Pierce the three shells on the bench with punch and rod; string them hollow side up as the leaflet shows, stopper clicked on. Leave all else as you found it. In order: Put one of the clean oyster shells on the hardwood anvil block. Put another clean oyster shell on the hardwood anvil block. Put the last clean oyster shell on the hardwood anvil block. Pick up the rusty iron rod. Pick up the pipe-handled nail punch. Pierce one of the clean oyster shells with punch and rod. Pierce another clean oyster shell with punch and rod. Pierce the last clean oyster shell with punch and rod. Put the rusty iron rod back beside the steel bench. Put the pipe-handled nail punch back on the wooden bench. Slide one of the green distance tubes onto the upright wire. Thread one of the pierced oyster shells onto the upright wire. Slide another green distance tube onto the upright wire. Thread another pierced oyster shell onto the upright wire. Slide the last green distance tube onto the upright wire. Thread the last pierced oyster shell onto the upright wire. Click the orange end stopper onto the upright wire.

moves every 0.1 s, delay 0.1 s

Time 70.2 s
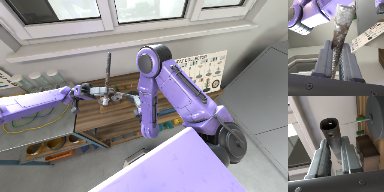C554 R488627338462503592499600497022e509547318 L458585323599483499516591539017e396547256

L496646501459500519500e518555538
L496661499455500521500e523570540
L500556498485499507500e508523514
L504422500523499491500e489464481
L504342502543499481500e480430461
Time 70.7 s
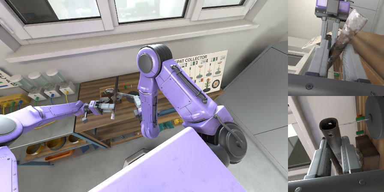C554 R488627338462503592499600496022e510547318 L457625322600500501500600503020e402565266

L503340499545500481500e483442460
R501499499 L501394497530500487500
L499448498515500493500
L499485499
hold
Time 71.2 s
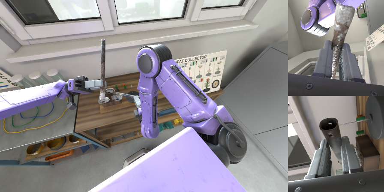C554 R488627338462503592499600496022e509547318 L458577322598480497519586546017e395544253

hold
hold
L500497499502500499500
hold
hold
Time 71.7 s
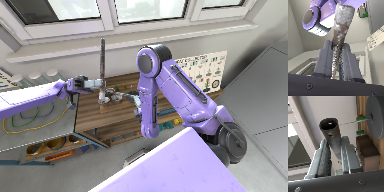C554 R488627338462503592499600497022e509547318 L458576322598479497520586547017e395544253

L502549502487496505500
L502605503471493511500e509526523
L499665501454494519500e519552540
L497667498454497521500e526562542
L502559498485499508500e510520515
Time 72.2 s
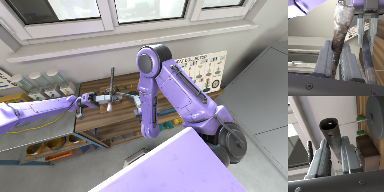C554 R488626338462503592498600497022e509547318 L458623323600499508501600504018e400560264

L507425500522499491500e490466480
L505344501542499482500e479437459
L500350497541500482500e481451460
L497448497515500494500e493484485
L497556500485500507500e506517515
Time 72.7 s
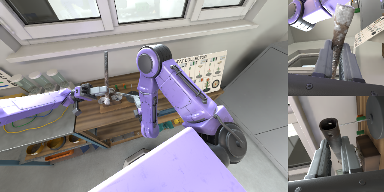C554 R488626339462503592499600497022e509547318 L458583323598480505516589542017e395545254

L497650501458500519500e518552540
L497665499453500521500e524566543
L502558498484500508500e510522516
L507423500523499491500e491466481
L505342501543499480500e479437459
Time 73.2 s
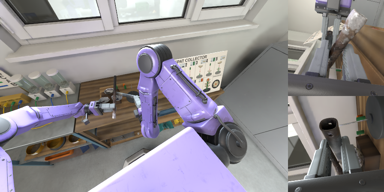C554 R488626338462503592498600496022e510547318 L459618323600497509502599510019e400557262

L500349498542500481500e481451460
L496447497515500493500e492485485
L496555500485500507500e504519514
L497649501458500518500e518552540
L497665499454500521500e524566543
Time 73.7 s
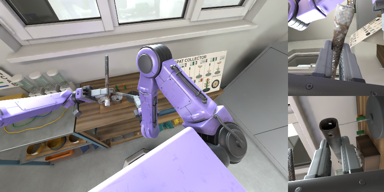C554 R488626338462503592499600497022e509547318 L458607324599492508507598519017e398553260

L502558498485500508500e510522516
L507423501523499491500e491466481
L505341502543499481500e480436459
L500348498541500481500e482449460
L497447497514501493500e492484484
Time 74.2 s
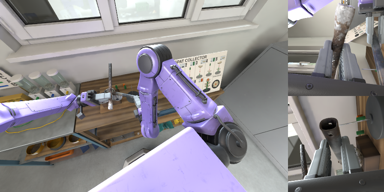C554 R488626338462503592499600497022e509547318 L459588323598482506515592537017e396546255

L496555499485501507500e504519514
L496649500459500519500e518551539
L496664499454499521500e525563542
L502557498485499508500e510521516
L507422501523499491500e491466481
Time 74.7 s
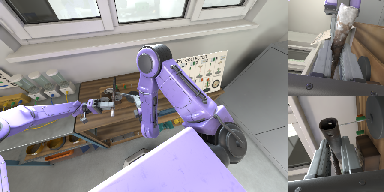C554 R488626338461503592499600496022e509547317 L458628323600501508499600500026e400560264

L505342502542499482500e479436459
L500348499541500482500e482449460
L497446498514501494500e492485485
L497554500485501507500e506518515
L497648500459500518500e518552540
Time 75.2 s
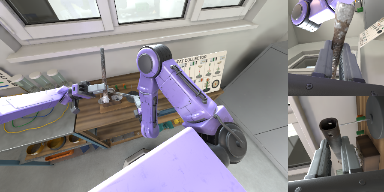C554 R488626339462503592499600497022e509547319 L458592324599485506512594533017e396548256

L496664498454499521500e524565543
L502557498485499508500e509521515
L507422501522499491500e491466481
L505341502543499481500e479437459
L500339498544500480500e481448458
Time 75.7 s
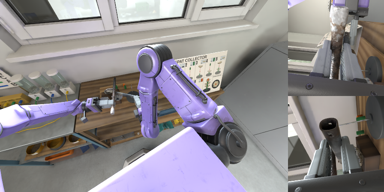C554 R488626338462503592499600497022e509547318 L459602323599489508509597524017e398551258

L496395496530500486500
L496448497
hold
hold
hold
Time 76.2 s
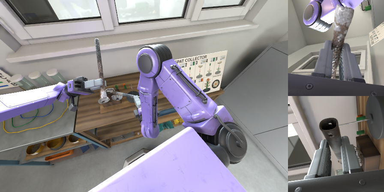C554 R488626338462502592498600497022e509547318 L458575323597475503521586547017e394543251

L502550503488504508500e508515518
L501607505473507517500e518535537
L499667502455507524500e524564549
L496667497454503523500e526571542
L500558496485500508500e509523514
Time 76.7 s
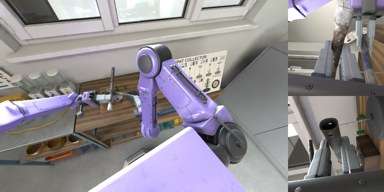C554 R488626338461502592498600497022e509547318 L458616324600497500503599510017e399555261

L505424501523499491500e491464483
L505343505543499481500e480433463
L502350501542500481500e483446463
L499448499514500494500e494482486
L498555500484500507500e505519513
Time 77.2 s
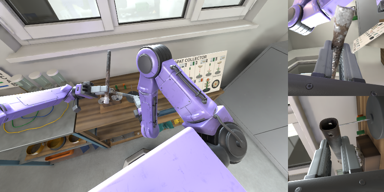C554 R488626339462502592499600497022e509547318 L459583324599483497516589542016e397546256

L496648498458500519500e517555536
L495663495454499521500e522569538
L500557496485499508500e508522513
L505423502523499491500e490464482
L505343505543499481500e481432464
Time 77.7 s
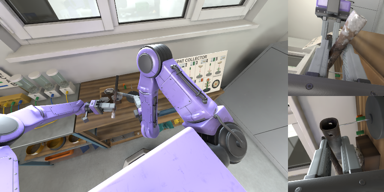C554 R488626338462503592498600496022e510547318 L459618323600497501503600510020e401560264

L502341501544500480500e483444462
L499394497530500487500e489468474
L498448498515500493500
hold
hold
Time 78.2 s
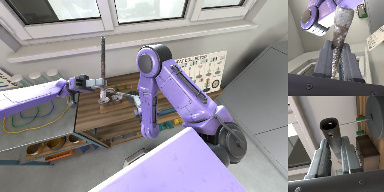C554 R488626338462503592499600497022e509547318 L459576324598480496520586548017e396545254

hold
hold
L501497499502500499500
L501526500494499503500
L500576500479497509500e506518516
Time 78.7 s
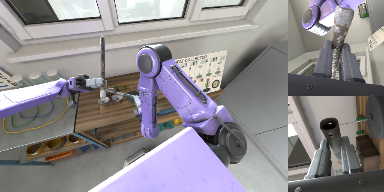C554 R488627338462503592499600497022e509547318 L459577324598480497520586547017e396545254

L498634498462496517500e513538530
L495676494451497523500e521564540
L498620494468499516500e517547528
L506487499505500499500e500493498
L508375504533499484500e485447471
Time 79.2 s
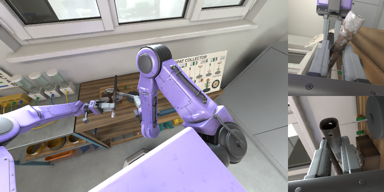C554 R488627338462503592498600496022e509547318 L458625323600500504500600506020e401562265

L503333503543500479500e480438459
L498393498
L496502498500501501500
L497609499470500514500e512536527
L495673497451500522500e524565542
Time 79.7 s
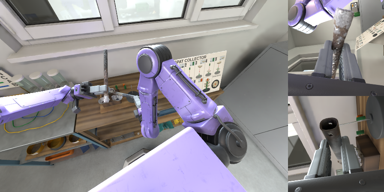C554 R488627338462503592499600497022e509547318 L458599324599489503510596528017e397551259

L498619495466500515500e518548529
L506485499505500499500e499492497
L508373503534499485500e484445470
L503332503544500479500e481437459
L498365498537500483500
